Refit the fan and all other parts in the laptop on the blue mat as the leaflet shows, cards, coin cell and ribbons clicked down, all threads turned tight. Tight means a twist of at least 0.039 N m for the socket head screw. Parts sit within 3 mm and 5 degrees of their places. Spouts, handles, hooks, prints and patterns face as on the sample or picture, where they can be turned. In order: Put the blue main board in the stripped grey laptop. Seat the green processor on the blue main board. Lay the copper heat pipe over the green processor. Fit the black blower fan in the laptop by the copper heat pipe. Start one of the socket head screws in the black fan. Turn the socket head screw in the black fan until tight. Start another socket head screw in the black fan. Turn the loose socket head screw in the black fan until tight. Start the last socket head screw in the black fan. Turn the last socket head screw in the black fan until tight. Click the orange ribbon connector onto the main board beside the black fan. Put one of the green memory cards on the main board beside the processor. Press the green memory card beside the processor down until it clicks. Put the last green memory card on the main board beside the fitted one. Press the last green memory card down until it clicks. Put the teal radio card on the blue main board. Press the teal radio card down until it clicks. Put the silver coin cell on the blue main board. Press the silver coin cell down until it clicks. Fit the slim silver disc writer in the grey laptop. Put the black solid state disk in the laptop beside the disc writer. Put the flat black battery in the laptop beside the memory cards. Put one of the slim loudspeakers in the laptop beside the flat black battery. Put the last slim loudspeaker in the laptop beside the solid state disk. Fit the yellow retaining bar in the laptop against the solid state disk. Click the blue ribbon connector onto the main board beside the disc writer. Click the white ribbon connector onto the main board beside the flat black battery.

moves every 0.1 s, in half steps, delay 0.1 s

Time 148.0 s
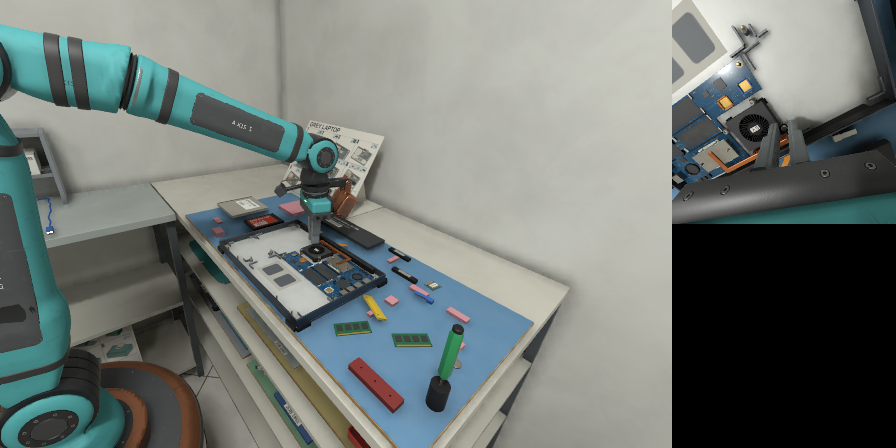C526 R489597428500600500453500588013

R500498500500376500500
R499498499500374500500
R499498498502374499500
R499498498502376499500
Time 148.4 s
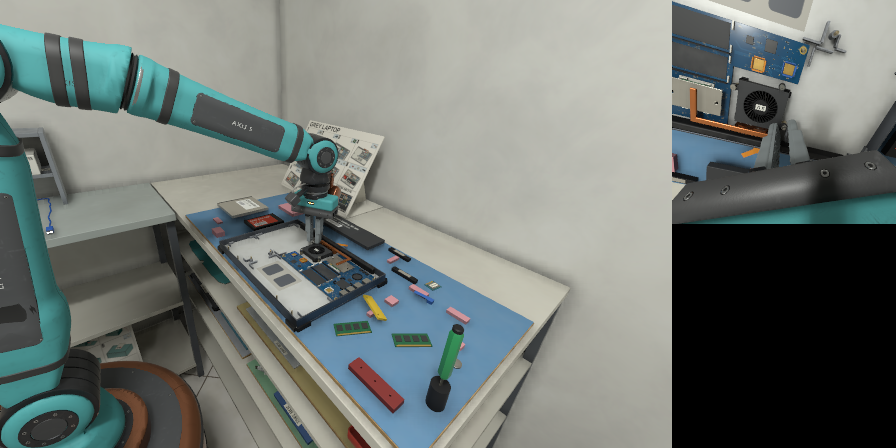C526 R489597429500600499404500526013

R500496498500376500500
R498498498500376500500
R498498500500374500500
R498498499500374500500
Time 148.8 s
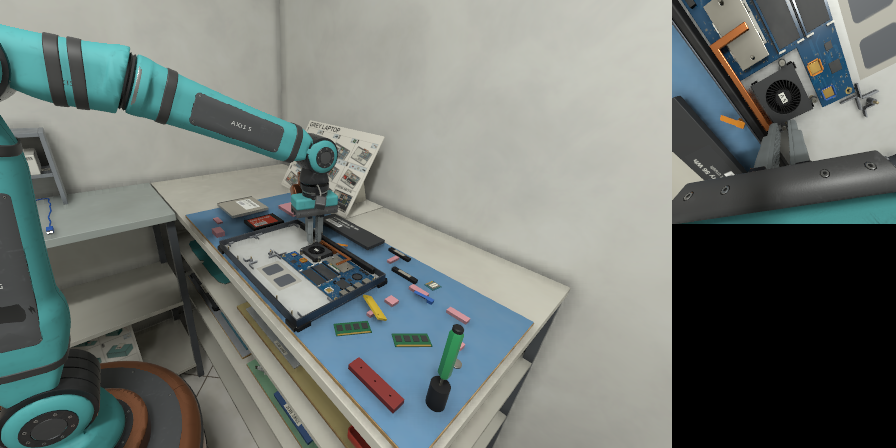C526 R489597428500600500414500448013

R500498500500374500500
R499498498498376501500
R499498498498376501500
R497498499500376500500
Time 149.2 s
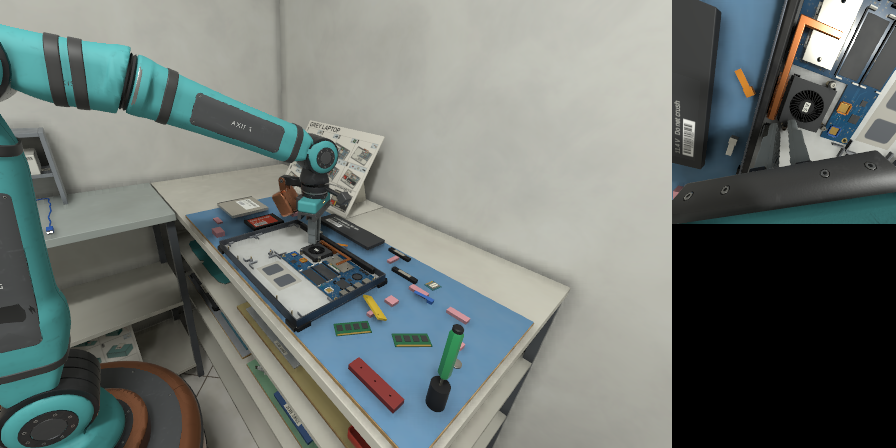C526 R489597428500600500479500402013

R498498500500396500500
R498498500500440500500
R500500500500500500487
R499500497500562500500
